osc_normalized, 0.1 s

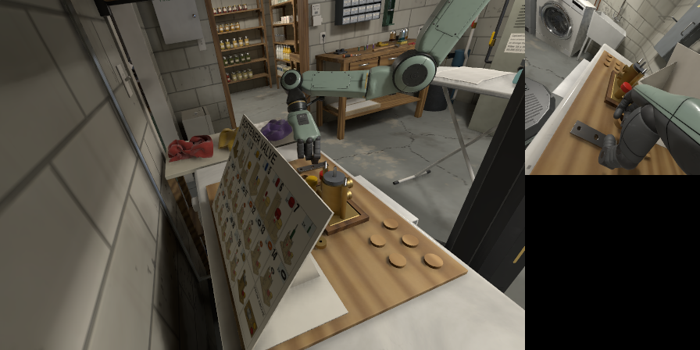R 532 41 58, 0 0 -100, -31 95 0, 23, tips 22 27 129, 23 85 130, 8 52 90, -13 48 80. Base. Camera 499 752 476, 24 -80 -55, -97 -20 -13

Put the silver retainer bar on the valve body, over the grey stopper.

[0.008, -0.028, -0.017, -0.001, 0.003, 0.047, 0.62, 0.000, 0.000, 0.000, 0.000, 0.000, 0.000, 0.000, 0.000, 0.000, 0.000, 0.000, 0.000, 0.000, 0.000, 0.000]
